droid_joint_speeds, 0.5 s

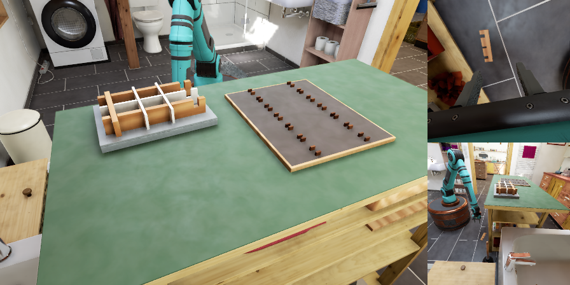R joints 8 38 128 1 15 -116, 640 -78 337, 0 0 -100, -95 -31 0, 59. Base. Camera 1592 115 1253, -79 -4 -62, -5 100 0

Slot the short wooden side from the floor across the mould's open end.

[-0.04, 0.44, -0.22, 0.03, -0.21, 0.01, 0.46, 0.000, 0.000, 0.000]
